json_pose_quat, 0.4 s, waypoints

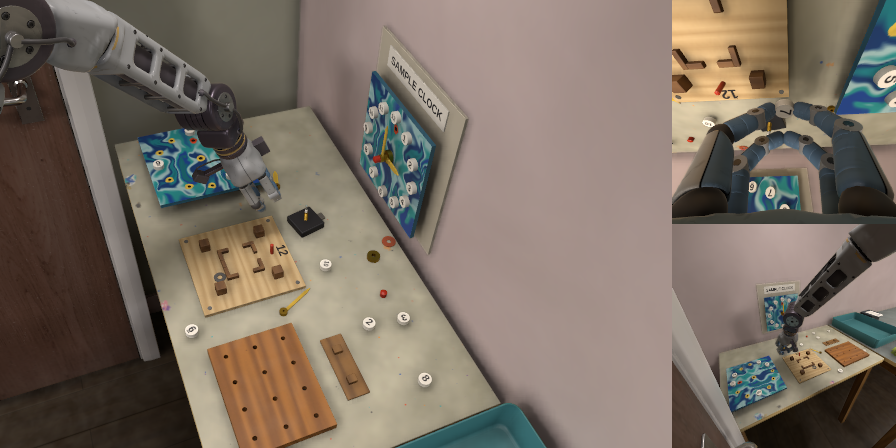R 905 245 877, 40 0 -92, 3 100 1, 16, tips 18 -15 146, 18 17 146, -18 5 143, -18 -6 143. Base. Camera 630 -572 1723, 32 60 -73, 91 -40 7
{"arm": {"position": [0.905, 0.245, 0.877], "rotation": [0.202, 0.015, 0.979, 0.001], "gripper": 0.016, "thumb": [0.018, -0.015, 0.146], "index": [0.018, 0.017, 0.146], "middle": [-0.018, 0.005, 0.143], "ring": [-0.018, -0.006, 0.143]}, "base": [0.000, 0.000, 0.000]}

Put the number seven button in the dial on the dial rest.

{"arm": {"position": [0.828, 0.326, 0.890], "rotation": [0.199, 0.010, 0.980, 0.003], "gripper": 0.002, "thumb": [0.018, -0.004, 0.142], "index": [0.018, 0.002, 0.140], "middle": [-0.018, -0.001, 0.140], "ring": [-0.018, 0.001, 0.140]}}
